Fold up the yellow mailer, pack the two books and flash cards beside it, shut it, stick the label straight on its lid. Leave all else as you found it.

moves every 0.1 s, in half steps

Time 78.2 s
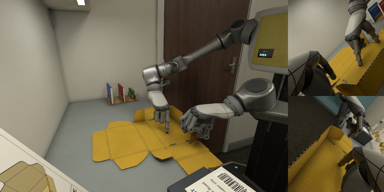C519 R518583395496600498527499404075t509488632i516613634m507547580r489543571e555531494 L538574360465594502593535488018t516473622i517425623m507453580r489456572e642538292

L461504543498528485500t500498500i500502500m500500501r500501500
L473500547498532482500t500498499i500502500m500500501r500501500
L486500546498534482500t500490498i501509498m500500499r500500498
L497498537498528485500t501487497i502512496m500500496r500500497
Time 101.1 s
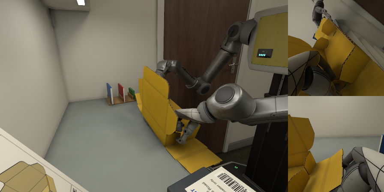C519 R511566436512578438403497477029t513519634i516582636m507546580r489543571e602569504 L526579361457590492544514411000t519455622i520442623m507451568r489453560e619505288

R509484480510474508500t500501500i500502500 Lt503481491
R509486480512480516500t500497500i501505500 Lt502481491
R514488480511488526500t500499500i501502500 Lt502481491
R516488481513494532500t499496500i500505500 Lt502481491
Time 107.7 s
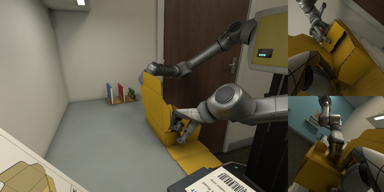C519 R514576412508589454514454412014t516533633i516578635m507547576r489544567e570541513 L526579361457590492544514411000t519455622i520442624m507451568r489453560e619505288

R520490490534510505500t500502499i501496499 Lt502481491
R523486488535510504500t500501499i500502500r500500501 Lt502481491
R515488491525508503500t500501500i500504501r500500501 Lt502481491
R509494495t500501500 Lt503481491
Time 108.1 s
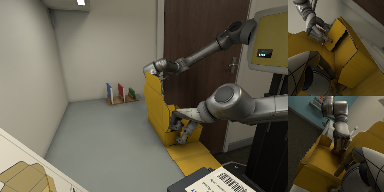C519 R517574411503597475509475403016t515530634i516579635m507547576r489544568e566535515 L526579361457590492544514411000t519455622i520442624m507451568r489453560e619505288

R502492499504502502500i500501500 Lt503481491
R499488503505500501500 Lt503481491
R499492503517500501500t500499499i500503500 Lt503481491
R501504502529500501500 Lt503481491
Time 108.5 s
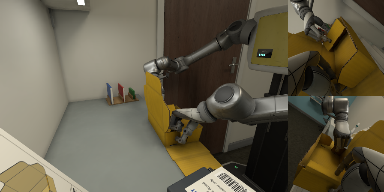C519 R517573411502598482509482402018t515530634i516582636m507547576r489544568e564533515 L526579361457590492544513411000t519455622i520442624m507451568r489453560e619505288

R500506500525500503500 Lt503481491
Rt499497501m499500504r500499504 Lt503481491
R502496496505500501500t500502500i501493499r500499503 Lt502481491
R505490490507500500500t500504500i501491499m500500501r500500501 Lt503481491
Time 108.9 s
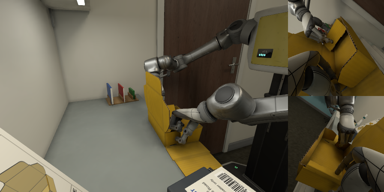C519 R517573412500600494509494401021t515528634i516583636m506547579r489543571e561530512 L526579361457590492544514411000t519455622i520442624m507451568r489453560e619505288

R504492495t500505499m500500498r500500498 Lt503481491
R502498508503500501500t500504499i501494499 Lt503481491
R500500512t500505499i500495499r500500498 Lt503481491
Rt500503500m500500499 Lt503481491
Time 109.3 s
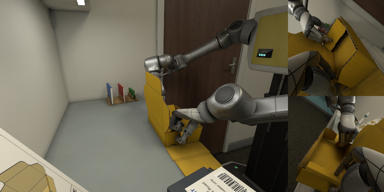C519 R517572412500600496509496400013t516533633i517578635m506547577r489544569e560529512 L526579361457590492544514411000t519455622i520442624m507451568r489453560e619505288

Rt499501500 Lt503481491
Rt499501500i500494500 Lt503481491
Lt503481491
Rt500502500 Lt503481491
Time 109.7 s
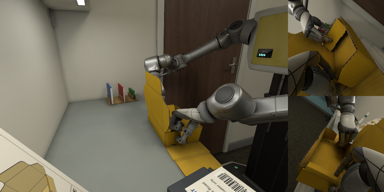C519 R517573412500600496509496400012t516534633i516577635m507547576r489544568e560529512 L526579361457590492544514411000t519455622i520442624m507451568r489453560e619505288

Rt500503500i501493499 Lt503481491
Rt500503500 Lt503481491
Rt500503500i501493499 Lt503481491
Rt500503500i501492499 Lt503481491
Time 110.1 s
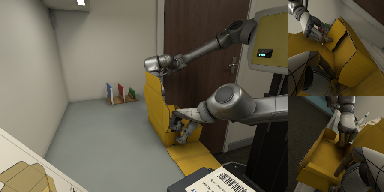C519 R517573412500600496509496400010t516536633i517577635m507547576r489544568e560529512 L526579361457590492544514411000t519455622i520442624m507451568r489453560e619505288

Rt500503499 Lt503481491
Rt500503499 Lt503481491
Rt500504499 Lt503481491
Rt500504499 L503498501t503481491
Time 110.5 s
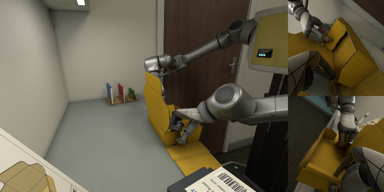C519 R517573412500600496509496400009t516536633i517576636m507547576r489544568e560529512 L526579361457590492544514411000t519455622i520442624m507451568r489453560e619505288

Rt500503499 Lt503481491
Rt500503499 Lt503481490
Rt500504499i500493498 Lt503481490
Rt500504499 L503498501t503481491
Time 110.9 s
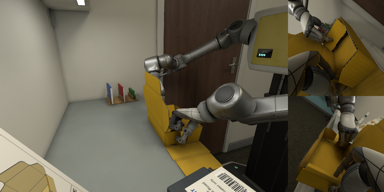C519 R517573412500600496509496400009t516536633i517575635m507547576r489544568e560529512 L526579361457590492544513411000t519455622i520442624m507451568r489453560e619505288

Rt500504499 Lt503481491
Rt500505499i500493499 Lt503481491
Rt500506499i500492499m500501499 Lt503481490
Rt501507498i501491498r500500499 Lt502484493i502514492
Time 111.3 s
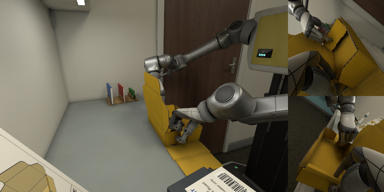C519 R517573412500600496509496400008t516536633i516575635m507547576r489544568e560529512 L526579361457590492544513411000t519455622i520442624m507451568r489453560e619505288

Rt500509498i501489498 Lt501494498i501506498
Rt501510497i502488498m500500499 Lt500501500i499500500
Rt501511497r500501499 Li498499500
Rt501513496i501487497 Lt500501500
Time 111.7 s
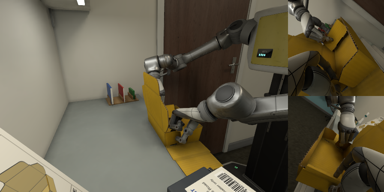C519 R517573412500600496509496400007t516537633i517573635m507547574r489544567e560529512 L526579361457590492544514411000t518457622i520440624m507451568r489453560e619505288

Rt501514495i501485496m500500499r500501499 Li499499499
Rt502515495i502484496r500500499 Lt500502499i499498499
Rt501517494i502483495 Lt499507499i499494499m500500502r500501503
Rt501517494i502483495m500500499r500500499 Lt498511500i498491500m500504506r500502506
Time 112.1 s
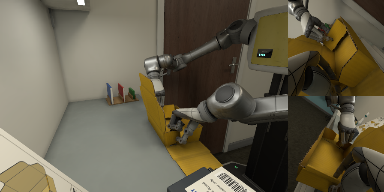C519 R517573412500600496509496400006t516537633i517572635m507547573r489545565e560529512 L526579361457590492544514411000t518460622i519438623m507451568r489454561e620505288

Rt502519493i503482494r500500499 Li499493500m500501508r500503507
Rt502520493i503481494 Lm499502510r500502506
Rt502521493i503480494m500501499r500500499 Lt500501500i500499500m499498512r500501504
Rt502522492i502479494 L499502498t500501500i500499500m499498511r500500503
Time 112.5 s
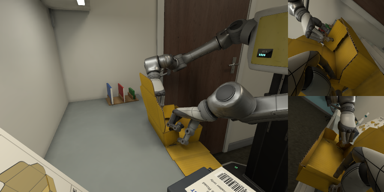C519 R517573412500600496509496400005t517538633i517571635m507547572r489545564e560529512 L527578361457590493544514411010t517468622i518431623m507454577r489457569e620505288

Rt502522491i503478493m500500499r500501499 L501486497m500498509
Rt502523491i503477492m500500499 L502466496t500501500i500499500m500498506
Rt502524490i504476492r500501499 L504448500m500500502
Rt502525489i504475491m500500499r500500499 L505442501502498499500t500502500i500499500m500502497
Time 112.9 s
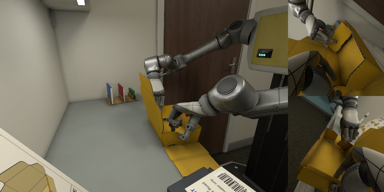C519 R517573412500600496509496400004t517539633i516571635m507548571r489546563e560529512 L527572361457590492544514411013t516469622i518429624m506452586r489456571e620500287

Rt503526488 L510444494514490492500i499499500m500502496
Rt503527488i505474490m500500499r500500499 L515452486529478482500
Rt503527487i505472489 L517468478538472477500t499502500i499498500m500500498
Rt503528487m500501499 L517486473539472476500t500501500
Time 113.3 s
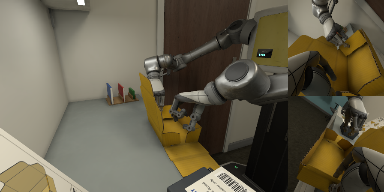C519 R517573412500600496509496400003t517539633i517571635m507548570r489546562e560529512 L530563359467594504558523422014t516471622i518428624m507454582r489456571e624494283

Rt503529487i505470488r500500499 L516496472540472478500t500503500i500497500m500499499
Rt503530485i506470487m500500499 L513498471539472479500t500501500i500499500m500499499
Rt503531485i506469487m500500499r500501499 L514502473539470479500t500503500i500497500
Rt503532484 L513504476540470478500t500501500i500499500m500500499
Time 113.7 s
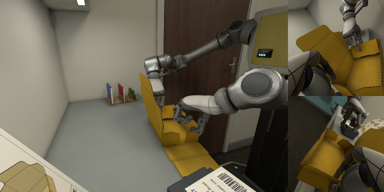C519 R517573412500600496509496400004t517539633i516570635m507548569r489546561e560529512 L533562354480594526577532445018t516473622i517425624m507453581r489456571e631496279

Rt503532485 L512506481539472476500t499504500i499496500
Rt503532485m500500499r500500499 L509508488538472477500t500501500i500499500
Rt503532485 L507510496539472479500t499504500i499496500
Rt503532484 L506512499539470479500t500501500i500499500
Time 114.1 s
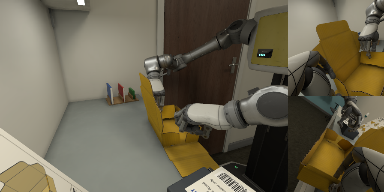C519 R517573412500600496509496400003t517539633i516570635m507548568r489547560e560529512 L535564351488586550591529472022t515476622i517422624m507453580r489456571e637502278

Rt503532484 L504512500539470479500t499505500i499496500
Rt503532484 L504514502539472479500t500501500i500499500
Rt503532484 L504514502539472479500t499504501i499496501
Rt503531485 L503514505539472479500t500501500i500499500
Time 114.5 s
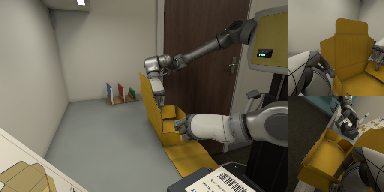C519 R517573412500600496509496400003t517540633i516570635m507548568r489547560e560529512 L535566352488570570598518499027t515479622i516419624m507453580r489456571e644516279

Rt503531485 L504516507539470479500t499504502i500496502
Rt503531485 L505516509538470477500i500499500
Rt503532484 L505516509539470479500t499505504i500496504
Rt503532484 L504516510537472480500t498507505i500493506
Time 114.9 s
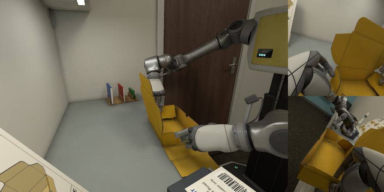C519 R517573412500600496509496400003t517540633i516570635m507548568r489547560e560529512 L535569354481550584597498523033t514484625i516415626m507453580r489456571e652533285

Rt503532484 L504512507525482487500t498508506i500494506
Rt502531484 Lt499504503
Rt502531485 Lt500501501
Rt502531485 Lt500499500
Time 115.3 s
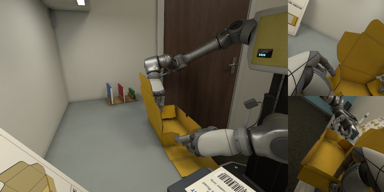C519 R517573412500600496509496400003t517540633i516570635m507548568r489547560e560529512 L536570355477542588595489530043t512490630i516409632m507453580r489456571e655539288

Rt502531485
Rt502531484
Rt502531484 L503498501
Rt502531485i506469487 L504496500
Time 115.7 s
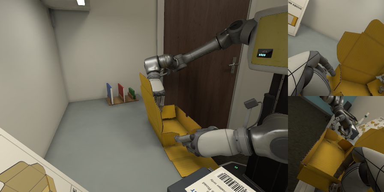C519 R517573412500600496509496400003t517540633i516570635m507548568r489547560e560529512 L536570355477542588595489530042t512489630i516409632m507453580r489456571e655539288

Rt502531485
Rt502531485
Rt502531485
Rt502531485
Rt502531485 Lt500501501i500498500m500500501
Rt502531485 Lt498511502i501485498m499496512r500500505
Rt502531484 Lt495530499i504470493m498475533r498491528
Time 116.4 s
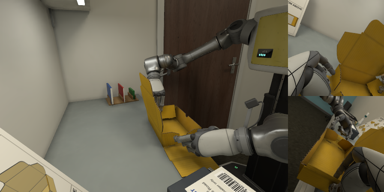C519 R517573412500600496509496400003t517540633i516570635m507548568r489547560e560529512 L536570355477542588595489530055t511496632i517399631m506451589r490457575e655539288

Rt502531484 Lt494540491i507460486m499434538r497453549
Rt502531485 Lt496534484i507466483m501415518r497413534
Rt502531485 Lt498521485i505479487m502433497r500419509
Rt501531485 Li502491493m501469490r504449488
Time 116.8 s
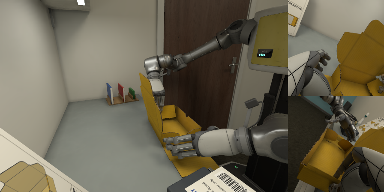C519 R517573412500600496509496400003t517540633i516570635m507548568r489547560e560529512 L536570355477542588595489530104t506537617i524359613m506363615r486370616e655539288

Rt501531484 Lm500489495r503481491
Rt501531484 Lm500496498r502491494
Rt500526488i505474490 L497502507r501496497
Rt499522491i504478493 L486512523500506500500
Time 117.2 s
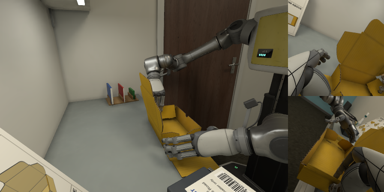C519 R517573412500600496509496400003t517540633i517570635m507548568r489547560e560529512 L535571356477542588595489530104t506539615i525358612m506357612r489357608e655539288

Rt498519493i503481494 L480518533500508500500
Rt498516494i502483495 L485516533
Rt498515494i502485495 L494512529
Rt498514495i502486496 L498510527
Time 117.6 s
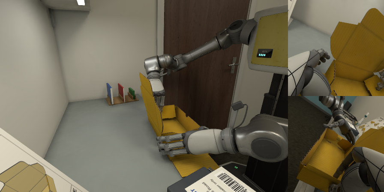C519 R517573412500600496509496400004t517539633i517571635m507548568r489547560e560529512 L532574362480542589596489527104t506539615i525358612m506357612r489357608e649541292

Rt498513495i502487496 L498508520
Rt498513496i502487497 L498502513
Rt498513495i502488497
Rt498513495
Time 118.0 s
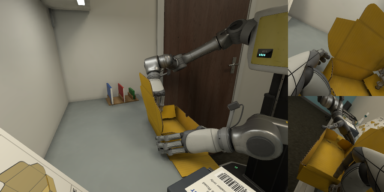C519 R517572412500600496509496400005t517538633i517571635m507548568r489547560e560529512 L532575364480542589596489527104t506539615i525358612m506357612r489357608e649544294

Rt498513495 Lt500499500i500503503m500503503r500503503
Rt497513495i501489497 Lt500497502i500505505m500505505r500505505
Rt497513496 Li500505505m500505505r500505505
Rt498513496 Lt500495503i500505505m500505505r500505505
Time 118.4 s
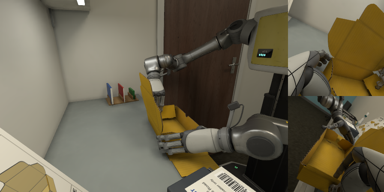C519 R517573412500600496509496400005t517538633i517571635m507548568r489547560e560529512 L532575364480542589596489527104t506538616i525363617m506362617r489362613e649544294

Rt498513495 Lt501494504m500504504
R503500501t498513495 Lt500499501i500501501m500501500r500503502
Rt498513495 Lt499496502i500503501m500501499r500505504
Rt498513496 Lt499493505i500506503m500502500
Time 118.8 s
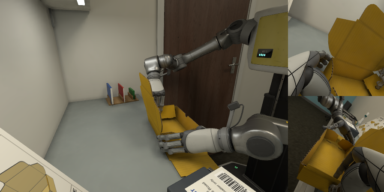C519 R517573412500600496509496400005t517538633i516571635m507548568r489547560e560529512 L532575364480542589596489526104t506536617i525364618m506365619r489367618e648544294

Rt498513496 Lt499490506i500507503
Rt498513496 Lt499490507i500507504m500503502
Rt498514495i502490498 L501498502t499490506r500502501
Rt498514495i502491498 Lt499490506i500506504m500502501r500502502
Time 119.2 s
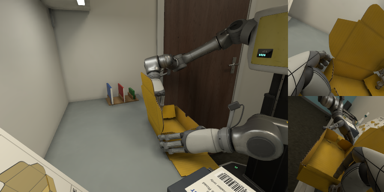C519 R517573412500600496509496400005t517538633i517570635m507548568r489547560e560529512 L532575364481542589596489526104t506533619i525367620m506368621r489370620e648543294

Rt498514495 Lt499489506i500507504m500503502r500503503
Rt497514495 Lt499490506i499507504
Rt498514495 Lt499490506i499507504m500502502r500502501
Rt498514495 Lt499490505
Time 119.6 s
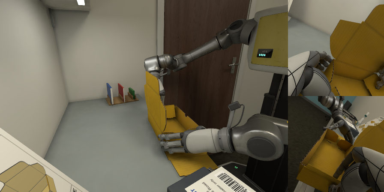C519 R517573412500600497509497400005t517538633i517570635m507548568r489547560e560529512 L532575364481542589596489526104t507530622i525369622m506371623r489373622e648543293

Rt498514495 Lt499490505i499507504m500501501r500501501
Rt498510496i501493498 Lt499490505m500502501r500501501
R503498493t499504499i500498500 Lt499490505
R501498490t500500501i500501500 Lt499490505
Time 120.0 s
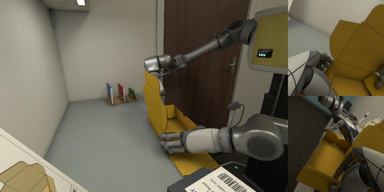C519 R517572412500600497509497400007t516535634i517569635m507548568r489547560e560529512 L532575364481542589596489526104t507526624i525372624m506372624r489374623e648543293

R501498490t500501500 Lt498496502i500503501
Rt500502499i500502500 Lt498501498i500501501m500499500
Rt501502499i500502500 Lt498503498i500506504m500503503r500502501
Rt500501499i500504500 Lt498499501i500508505m500505504r500505503
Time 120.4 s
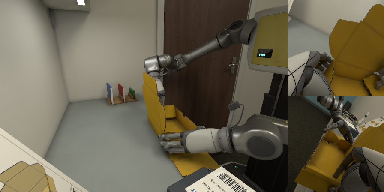C519 R517572411500600497509497400012t516532634i517572635m507548568r489547560e560529511 L532575364480542588596489527104t507524626i525371624m506372625r489375624e649544294

Rt500496499i500507500m500499504r500499503 Lt498497502i500510506m500506504
Rt499494499i499507500m500499506r500499505 Lt498494502i500508504r500503502
Rt499494499i499506500m500500506r500499506 Lt498494502i500505502m500502501
Rt499495500m500500507r500499506 Lt498496501i500503501
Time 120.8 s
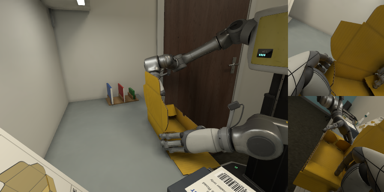C519 R517572411500600496509496400023t514525633i516581635m507548574r489545566e560529510 L532575364480542588596489527104t507524626i526375627m506375627r489379626e649545294

Rt500504500i500498500m500500507r500498506 Lt498498501i500502501
Rt501509499i501492499m500500503r500499502 Lt498499500i500501501m500500501
R502496503t501509499m500500498r500500499 Lt499500500m500499500
Rt500508499r500500497 Lt499500500i499502501
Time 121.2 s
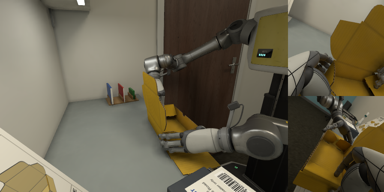C519 R517572411500600496509496400017t515528633i517576634m507547577r489544568e560529511 L532575364480542588596489527104t507525626i526373626m506374627r489379626e649544294

Rt500508499i500496500m500500497r500500497 Lt499500500
Rt500509498i500495499m500500497r500500497 Lt499500500i499502501
Rt500510498i500493499m500500497r500501497
Rt500508498i500494499m500500497r500501497
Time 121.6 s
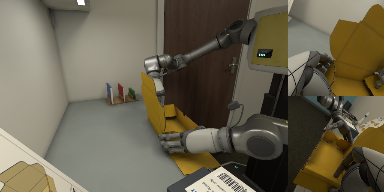C519 R517572411500600496509496400013t515531633i517573634m507547573r489545564e560529511 L532575364480542588596489527104t507527625i525372626m506374627r489379626e649544294

Rt500506499i500498500m500500497r500501497 Lt499499501
Rt499504499i500501500m500500497r500501498 Lt499498501
Rt499502500i500503501m500500499 Lt499496501i500505502
Rt499501500i500503501m500500501r500500502 Lt499491503i500507503m500502500
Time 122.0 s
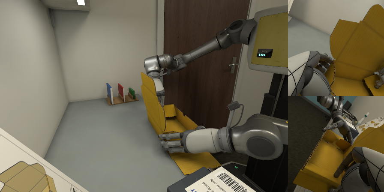C519 R517572411500600496509496400015t515530634i517574635m507547570r489546562e560529511 L532575364480542588596489527104t507526626i525373626m506374627r489379626e649544294

Rt499501500i500503501m500500503r500499503 Lt499484506i500510504m500504501
Rt499501500m500500504r500499504 Lt498482506i499511504m500505501
Rt500501500m500500504r500499504 Lt498482506i499510504m500505502r499501501
Ri500501500m500500503 Lt498484505m500505501
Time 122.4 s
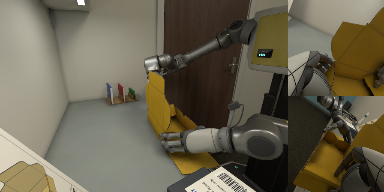C519 R517572411500600496509496400018t515527634i517577635m507547575r489544567e560529511 L532575364480542589596489527104t507522627i526377628m506376628r489379627e649544294

R501500502t500504499i500500499m500500503r500499502 Lt498485505r500501501
R508500509493508500500t500510498i500494499m500500501 Lt498485505i499508503
R513502518486514499500t501516496i501486497m500500498r500500498 Lt498485505
R512502516488510500500t501520494i502482495m500500497r500500497 Lt498484505
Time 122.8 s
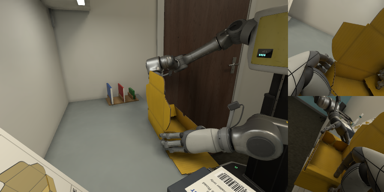C519 R518572413500600490503490400009t516534633i517571634m507547575r489544567e563531515 L532575364481542589596489526104t507522627i526378628m506378628r489380628e648544294

Rt501516495i502485496m500500497 Lt498484504
Rt501517495i502488497m500500497r500501497 Lt498484505
Rt500516495m500500497r500501497 Lt497484505
Rt500516495m500500497r500501497 Lt497484505
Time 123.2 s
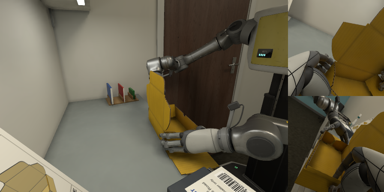C519 R518573414500599490502490401003t516537633i518565633m507547571r489545563e564532516 L532575364481542589596489526104t507522627i526378629m506378628r489380628e648543293

Rt501517495i501491498m500500497r500501497 Lt498483505m501503501r500501500
Rt501517495m500501498 Lt498483505
Rt501517495i501490497m500501498r500501499 Lt497483505m501503502
Rt500516495m500501499r500501499 Lt497484505
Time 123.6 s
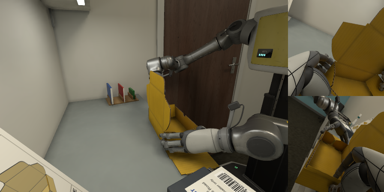C519 R518573414500599490502490401002t517538633i518564634m507548568r489546561e564532516 L532575364481542589596489526104t507522627i526378628m506377628r489381628e648543293

Rt500516494 Lt497484505
Rt500516494 Lt497484505
Rt500516494 Lt497483505
Rt500516495 Lt497483505
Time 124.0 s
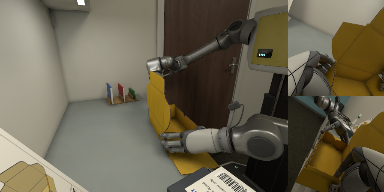C519 R518573414500599490502490401001t517538633i518564633m507548568r489546560e564532516 L532575364481542589596489526104t507522627i526378628m507377629r489381628e648543293

Rt500516495 Lt497483505
R505500497497502499500t500511497i501494498 Lt498488504i499505502m500503501
R514508496488506500500t500503499i500498500 Lt499497501i500501500m500501500
R522516498481506500500t500501500i500501500 Lt500501500i500500499m500499500
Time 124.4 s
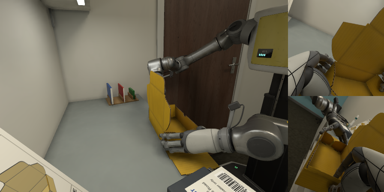C519 R520573413500599485499485401004t516536634i518564634m507548568r489546560e566533517 L532575364481542589596489526104t507523627i526377628m506377628r489381628e648543293

R519522500477504500500t500501499 Li500500499
R509522506478502499500t501507499i500499500m499499512r500497511 Li500501500m500501500
R502516511486498499500t502522493i502485495m499499509r500497509 Lt500498501
R498510513t504533486i504472488m500500503r500499503 Lt500499500i499499499m501500500r500496497
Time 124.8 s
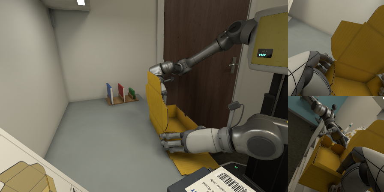C519 R521576414499596472499472404000t517539633i518561633m507548575r489543568e572538521 L532575364480542589596489526104t507525626i526375627m506376628r489381628e648543294

R500508507500498500500t504534484i505471486m500500497 Lt500499500i499500500m500500501r500499499
R499506503497498499500t504532485m500500497 Lt500501500i501500500m500499500
R500504504487500498500t503531485m500500497r500501497 Li501500500
R501502509476500498500t503530485m500500497 Lt500502500m500499499r500499500
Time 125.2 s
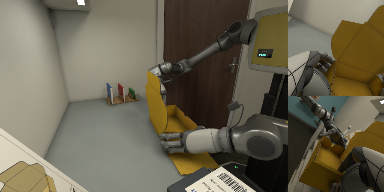C519 R521576415500594467500467406000t517541633i518561633m507549572r489545564e573539522 L532575364480542589596489527104t507526626i527374626m506374628r489380627e648544294

R502502508469500500500t503530486m500500497r500501497 Lr500499500
R501500506469500500500t503529486i505473486m500500497r500501497 Lt500501499
R502498503t503528487 L503498501i499500500
Rt503528486r500501498 Lt500501499i499501500
